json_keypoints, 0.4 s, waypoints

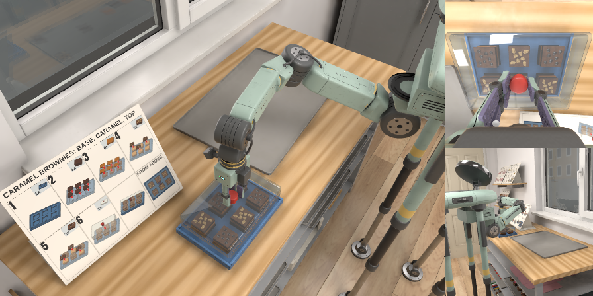R 583 437 114, 0 0 -100, 21 98 0, 32. Base. Camera 340 1008 989, 29 -61 -74, -90 -43 0
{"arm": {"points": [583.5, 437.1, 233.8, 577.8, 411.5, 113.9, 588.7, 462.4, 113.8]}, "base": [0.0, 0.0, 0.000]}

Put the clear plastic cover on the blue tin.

{"arm": {"points": [583.4, 436.9, 231.8, 578.8, 415.0, 111.8, 588.0, 458.5, 111.8]}}
